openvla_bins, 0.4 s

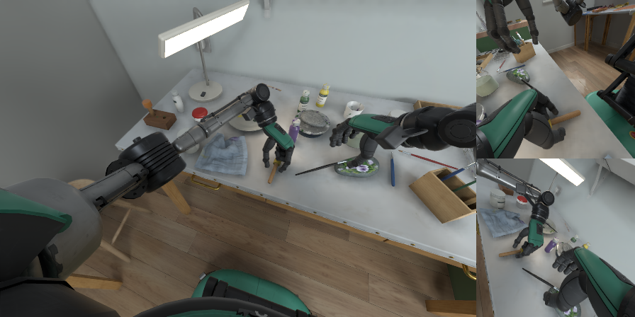R 255 -15 448, -5 58 82, -27 -79 55, 50, tips 15 14 124, 21 79 125, 4 79 125, -12 80 122, -27 82 109. L 115 25 586, -13 86 50, -91 -30 28, 16, tips 15 -25 124, 15 -69 126, 6 -43 74, -10 -40 66, -22 -39 60. Base. Camera 506, -5 -60 -80

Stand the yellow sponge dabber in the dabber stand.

128 128 128 128 128 128 132 128 128 128 128 128 128 128 128 128 128 128 128 128 128 128 128 128 129 128 128 128 43 128 128 128 128 128 128 128 128 128 128 128 128 128 128 128 128 128 128
